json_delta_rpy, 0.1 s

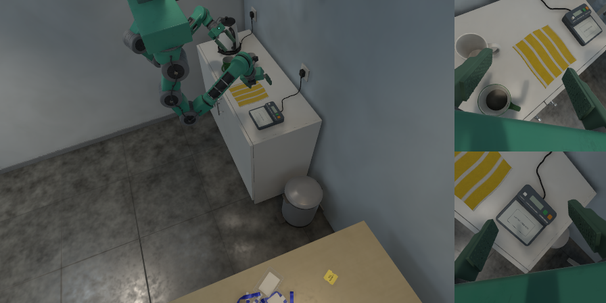R 406 -236 1061, 48 20 -85, 77 -55 31, 104. L 406 199 1045, 45 -60 -66, -77 -64 6, 104. Base. Camera -96 -1259 2047, 15 57 -81, 92 -37 -9

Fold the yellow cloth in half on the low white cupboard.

{"right": {"position": {"x": 3.5, "y": 6.2, "z": -4.1}, "rotation": {"roll": -0.9, "pitch": 0.9, "yaw": -5.1}, "grip": 0.86}, "left": {"position": {"x": 4.0, "y": -6.1, "z": -3.2}, "rotation": {"roll": 1.3, "pitch": 1.6, "yaw": -1.4}, "grip": 0.87}}
